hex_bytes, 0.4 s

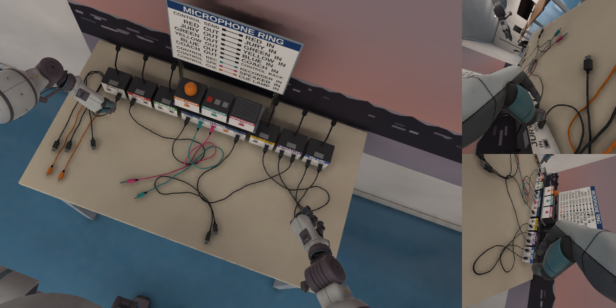R 358 1262 234, 54 71 46, -65 0 76, 11, tips 22 36 153, 23 80 155, 9 54 93. L -372 1397 689, 35 88 32, -79 10 60, 11, tips 21 -36 153, 23 -80 155, 9 -55 93. Base. Camera 1477, 7 94 34, 100 -7 0

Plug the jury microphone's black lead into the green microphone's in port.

800800800800800800E7E8008008008008008008008008009077A67639BD85DB31E7C800800800800800800800800800800800800
